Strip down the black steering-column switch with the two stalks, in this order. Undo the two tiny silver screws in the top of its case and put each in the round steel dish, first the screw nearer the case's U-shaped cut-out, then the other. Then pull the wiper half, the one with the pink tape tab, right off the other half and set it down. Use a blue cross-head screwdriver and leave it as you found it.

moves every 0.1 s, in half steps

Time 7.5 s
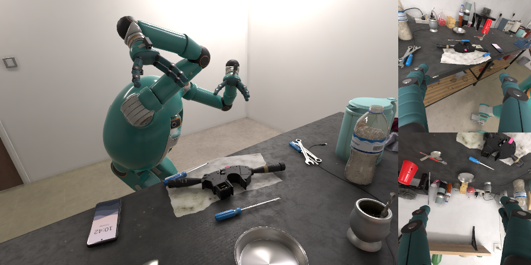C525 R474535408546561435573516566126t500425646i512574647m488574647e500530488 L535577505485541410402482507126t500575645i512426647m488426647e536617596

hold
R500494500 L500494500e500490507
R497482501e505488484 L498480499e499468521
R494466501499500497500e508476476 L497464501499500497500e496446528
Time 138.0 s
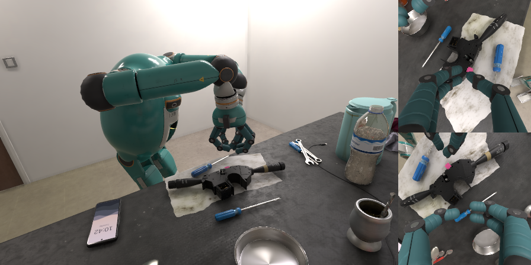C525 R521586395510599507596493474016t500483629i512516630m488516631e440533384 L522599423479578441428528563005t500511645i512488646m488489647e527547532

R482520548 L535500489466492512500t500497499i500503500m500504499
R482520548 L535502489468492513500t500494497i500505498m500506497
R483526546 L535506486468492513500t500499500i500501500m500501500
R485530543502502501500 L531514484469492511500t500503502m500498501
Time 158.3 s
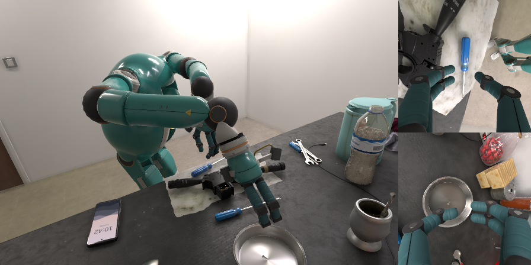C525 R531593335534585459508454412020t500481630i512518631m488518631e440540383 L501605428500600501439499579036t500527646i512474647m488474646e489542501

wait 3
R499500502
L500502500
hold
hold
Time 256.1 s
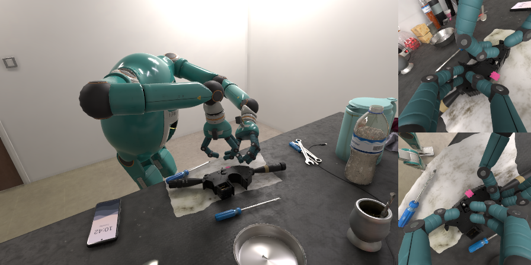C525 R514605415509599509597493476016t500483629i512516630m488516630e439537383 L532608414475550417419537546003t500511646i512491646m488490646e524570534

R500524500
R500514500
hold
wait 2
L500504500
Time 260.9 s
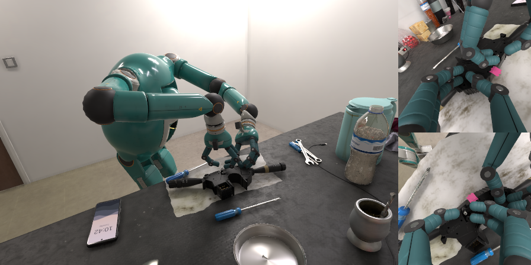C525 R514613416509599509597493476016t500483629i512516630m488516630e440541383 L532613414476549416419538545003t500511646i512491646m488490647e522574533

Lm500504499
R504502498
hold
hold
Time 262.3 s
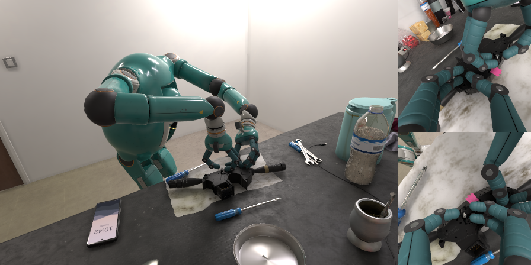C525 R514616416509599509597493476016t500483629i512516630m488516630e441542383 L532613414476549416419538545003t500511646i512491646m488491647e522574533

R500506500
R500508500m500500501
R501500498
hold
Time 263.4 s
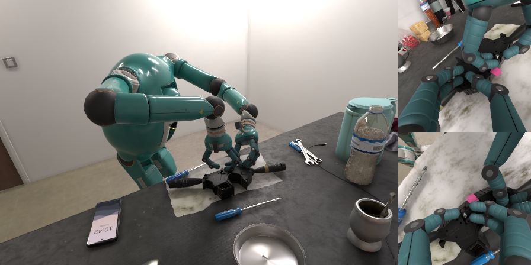C525 R514615416509599508597493476016t500483629i512516630m488516631e441542383 L532613414476549416419538545003t500511646i512491646m488490647e522574533

hold
R501500498m500500499
Rm500500499
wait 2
Rt500505500i500496500m500495500
hold
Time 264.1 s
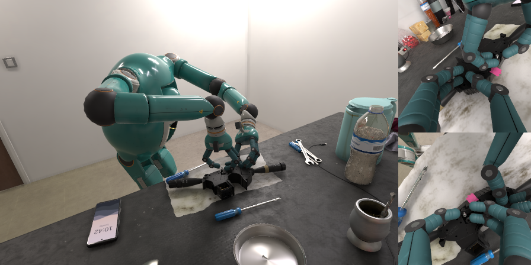C525 R514615416509599509597493476015t500484629i512516630m488515630e440542383 L532613414476549416419538545003t500511646i512491646m488490647e522574533

Ri500496500m500495500
Rt500503500i500495500m500495500 Lm500504499
Rt500503500m500495500
Rt500503500i500495500m500495500
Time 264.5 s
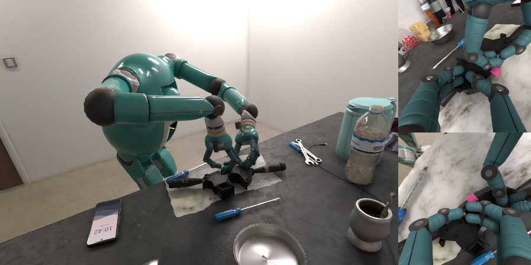C525 R514615416509599509597493476004t500489629i512510630m488509631e440542383 L532613414476549416419538545003t500511646i512491646m488491647e522574533

Rt500504500i500495500m500495500
Rt500504500i500495500
Rt500500499i500501500m500499499
Rt500501498i500500499m500498498
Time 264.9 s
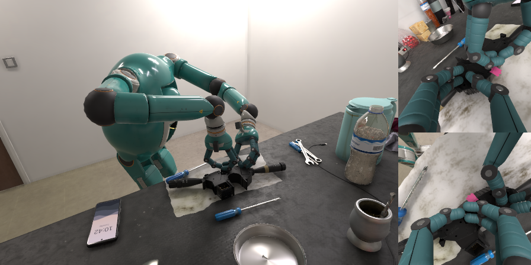C525 R514615416509599509597493476000t500491629i512506630m488507631e440542383 L532613414476549416419538545003t500511646i512491646m488490647e522574533

hold
Rt500503499i500498499m500496498
hold
hold
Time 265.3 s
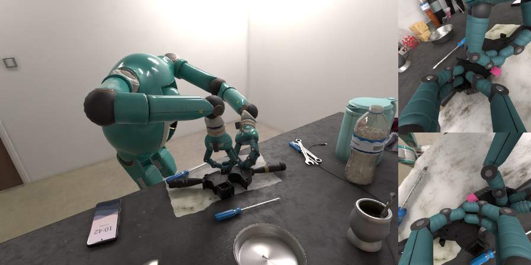C525 R514615416509599509597493476000t500492629i512505629m488506630e440542383 L532613414476549416419538545003t500511646i512491646m488490647e522574533

hold
R501500498
R501498498
R501496498
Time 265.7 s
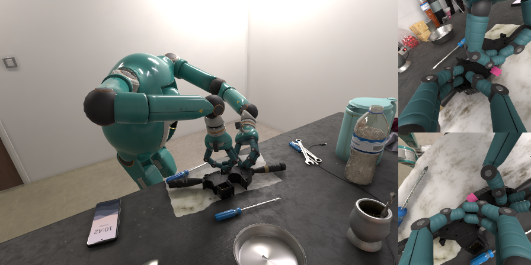C525 R514614416509599509597493476000t500492629i512505629m488506630e440542383 L532613414476549416419538545003t500511646i512491646m488491647e522574533

R500494500
R500494500
R501494498
R501492498
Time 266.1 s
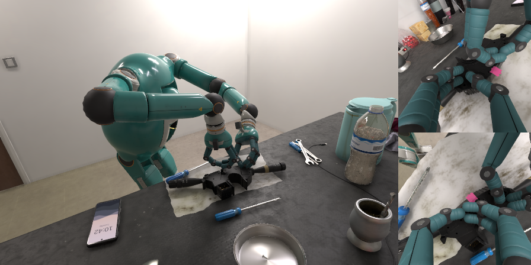C525 R514613416509599509597493476000t500492629i512505629m488506630e440541383 L532613414476549416419538545003t500511646i512491646m488491647e522574533

R501490498
R501484498
R501478498
R503472499
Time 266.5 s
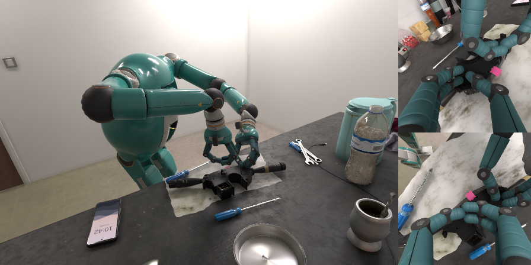C525 R514609416509599508597493476000t500492629i512505629m488506630e440540383 L532613414476549416419538545003t500511646i512491646m488491647e522574533

R503468499
R501480498
hold
Lm500505499
hold
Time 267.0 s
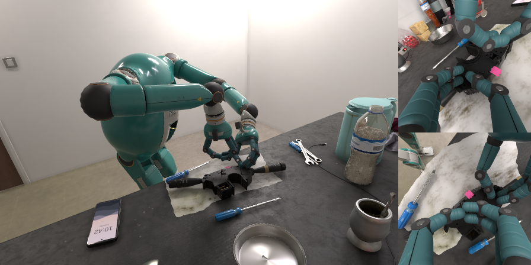C525 R514605416509599508597493476000t500492629i512505629m488506630e439539383 L532613414476549416419538545003t500511646i512491646m488491647e522574533

R503500492500504500500
R509498463500522493500
R516496430499540487500
R517494414498548485500
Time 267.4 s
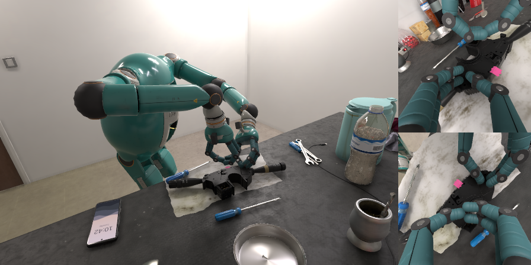C525 R516604406516598505589487457000t500492629i512505629m488506630e436537383 L532613414476549416419538545002t500511646i512491646m488491647e522574533

R519492410498550485500
R518494412498550485500
R518494415498550485500 Lm500504499
R519494413498550485500 L500514500
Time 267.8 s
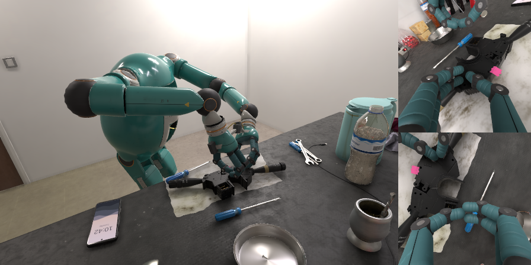C525 R521602387528596496565478427000t500492629i512505629m488506630e431536383 L532613414476549416419538545002t500511646i512491646m488491647e522574533

R520496411498552485500
R520498408498550485500
R521502407498550485500
R522504405496550483500e512506500
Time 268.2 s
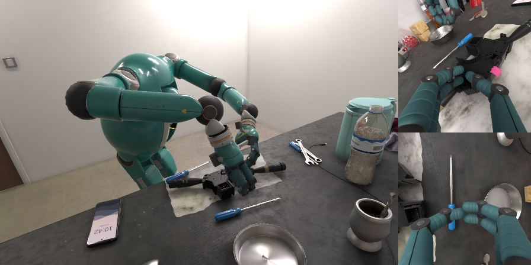C525 R525602369534593485535472410000t500492629i512505629m488506630e431537382 L532613414476549416419538545002t500511646i512491646m488491647e522574533

R523506403496550483500
R522504405496550483500
R523506403498550485500
R525506404498550485500
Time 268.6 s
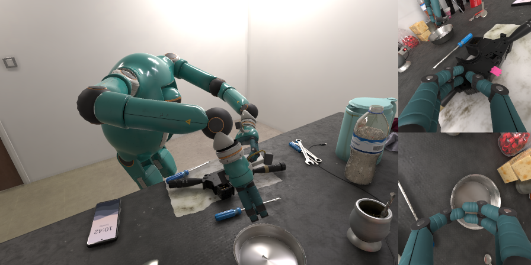C525 R531603345536588468491469405000t500492629i512505629m488506630e437541383 L532613414476549416419538545002t500511646i512491646m488491647e522574533

R524510409498548485500
R518528426497534489500 Lm500503499
R513548449497520493500
R508554469497510498500
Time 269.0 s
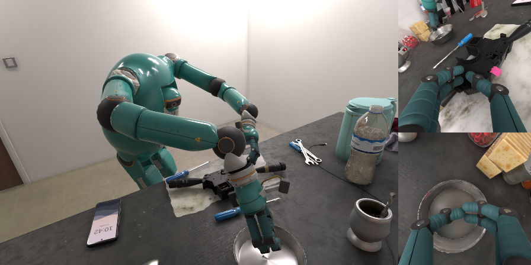C525 R534608332533585460468470410000t500492629i512505629m488506630e446548384 L532613414476549416419538545002t500511646i512491646m488491646e522574533

R505548484
R504538490
R503530492
R502518494
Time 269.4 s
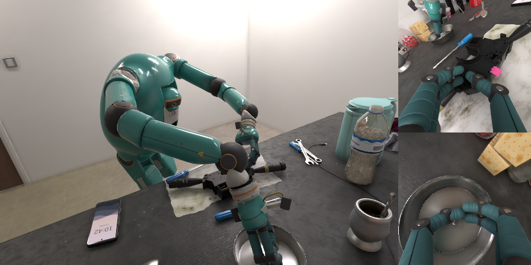C525 R535617329533585459467469411000t500492629i512505629m488506630e449553385 L532613414476549416419538545003t500511646i512491646m488491646e522574533

hold
hold
hold
Rt500501499m500499500
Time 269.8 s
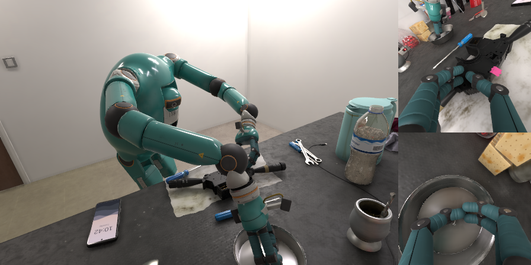C525 R535617329533585459467469411000t500492629i512505629m488506630e450553385 L532613414476549416419538545003t500511646i512491646m488491646e522574533

Rt500499500m500500501
Rt500498500i500502500m500502500
Rt500497500i500503500m500503499
Rt500492500i500509500m500509499 Lm500503500
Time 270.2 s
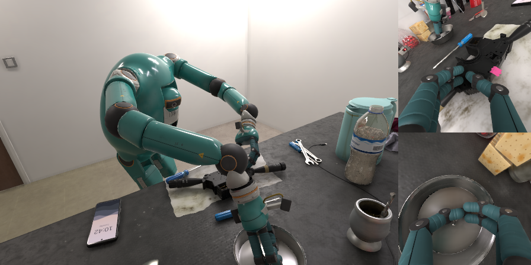C525 R535617329533585459467469411000t500490629i512507629m488508630e450553385 L532613414476549416419538545003t500511646i512491646m488491646e522574533

Ri500509501
hold
Rm500503501
Ri500502501
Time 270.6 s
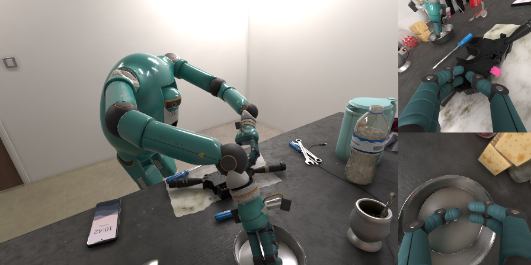C525 R535617329533585459467469411014t500484629i512514630m488514630e450553385 L532613414476549416419538545003t500511646i512491646m488490647e522574533

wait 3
Lm500504499
hold
hold
R500504500
